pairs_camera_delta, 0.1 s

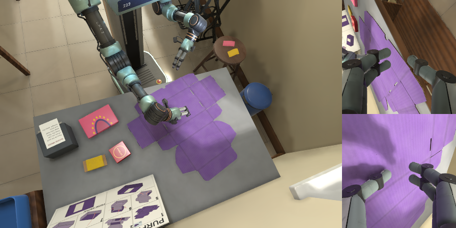R 57 9 924, 51 4 86, 75 -50 -42, 28, tips 0 -21 144, 12 24 146, -12 24 146. L 33 -261 992, -44 84 32, 22 -24 94, 27, tips 0 23 146, 12 -21 147, -12 -21 147. Base. Camera 895, 11 -33 -94

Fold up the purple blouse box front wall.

R: position x=+10 y=-17 z=+21 rotation rx=+0.6 ry=-0.2 rz=+0.1 grip=+17 thumb thumb_x=+0 thumb_y=-16 thumb_z=+4 index index_x=+0 index_y=+0 index_z=+0 middle middle_x=+0 middle_y=+0 middle_z=+0 | L: position x=+1 y=+3 z=+1 rotation rx=+0.1 ry=-0.1 rz=+0.0 grip=-1 thumb thumb_x=+0 thumb_y=-1 thumb_z=+0 index index_x=+0 index_y=+0 index_z=+0 middle middle_x=+0 middle_y=+0 middle_z=+0 | base forward=+0 left=+0 turn_left=+0.0
